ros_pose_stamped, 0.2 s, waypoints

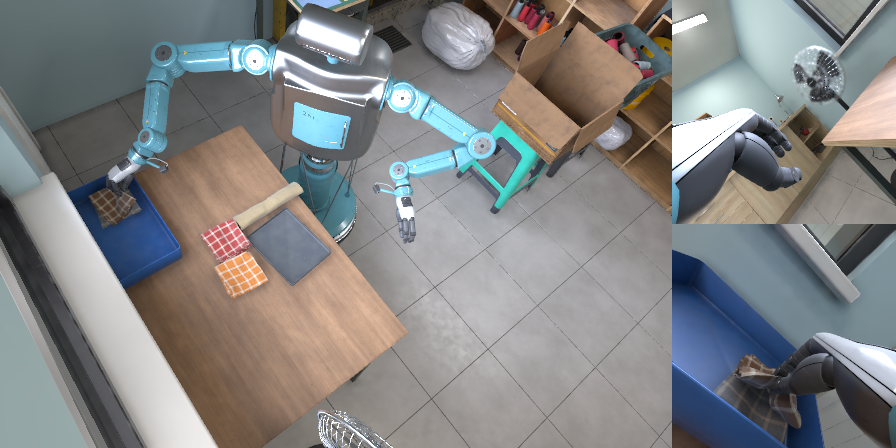R 525 -585 77, 22 -19 -96, 73 -62 29, 0, tips 16 41 126, 23 53 126, 3 49 126. L 426 379 114, 59 26 -77, -70 -31 -64, 28, tips 15 -25 125, 21 -68 125, 4 -68 125. Base. Camera 1244 135 1505, -50 0 -87, -23 97 13
right_pose: {position: {x: 0.5248, y: -0.5852, z: 0.0774}, orientation: {x: 0.897, y: 0.417, z: 0.062, w: 0.135}}
right_gripper: {position: 0.0000}
right_thumb: {thumb_x: 0.0156, thumb_y: 0.0406, thumb_z: 0.1261}
right_index: {index_x: 0.0234, index_y: 0.0526, index_z: 0.1264}
right_middle: {middle_x: 0.0027, middle_y: 0.0488, middle_z: 0.1256}
left_pose: {position: {x: 0.4264, y: 0.3787, z: 0.1137}, orientation: {x: -0.788, y: 0.513, z: -0.186, w: 0.285}}
left_gripper: {position: 0.0279}
left_thumb: {thumb_x: 0.0146, thumb_y: -0.0254, thumb_z: 0.1245}
left_index: {index_x: 0.0209, index_y: -0.0682, index_z: 0.1251}
left_middle: {middle_x: 0.0042, middle_y: -0.0684, middle_z: 0.1252}
base: {forward: 0.0000, left: 0.0000, turn_left: 0.000}

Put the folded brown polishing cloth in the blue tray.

right_pose: {position: {x: 0.5246, y: -0.5839, z: 0.0732}, orientation: {x: 0.899, y: 0.418, z: 0.055, w: 0.121}}
right_thumb: {thumb_x: 0.0172, thumb_y: 0.0692, thumb_z: 0.1147}
right_index: {index_x: 0.0190, index_y: 0.0338, index_z: 0.1181}
right_middle: {middle_x: 0.0046, middle_y: 0.0401, middle_z: 0.1207}
left_gripper: {position: 0.0282}
left_thumb: {thumb_x: 0.0148, thumb_y: -0.0248, thumb_z: 0.1245}
left_index: {index_x: 0.0208, index_y: -0.0683, index_z: 0.1251}
left_middle: {middle_x: 0.0042, middle_y: -0.0685, middle_z: 0.1251}
base: {forward: 0.0000, left: 0.0000, turn_left: 0.001}
